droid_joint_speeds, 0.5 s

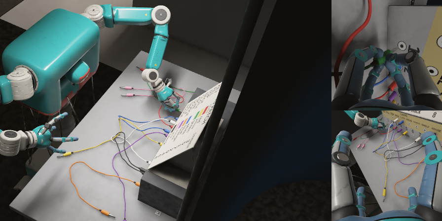R joints 104 137 -108 132 162 -52 76, 296 -348 302, 41 83 -38, 24 -51 -83, 126, tips 0 -73 123, 73 0 123, 0 73 123, -73 0 123. L joints 91 51 -115 112 23 -59 -17, 549 219 55, 75 2 -66, 45 72 53, 9, tips 0 7 119, 17 0 123, 0 -15 122, -4 0 117. Torso joints 464. Base. Camera 897 -1080 1513, -20 64 -74, 90 42 13

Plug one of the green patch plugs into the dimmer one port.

[0.00, 0.00, 0.00, 0.00, 0.00, 0.00, 0.00, 0.00, 0.000, 0.000, 0.000, 0.000, 0.000, 0.000, 0.000, 0.000, 0.000, 0.000, 0.000, 0.000, -0.02, -0.03, 0.01, -0.07, -0.04, 0.01, 0.00, 1.00, 0.000, 0.000, 0.000, 0.000, 0.000, 0.000, 0.000, 0.000, 0.000, 0.000, 0.000, 0.000, 0.000, 0.000, 0.000, 0.000]
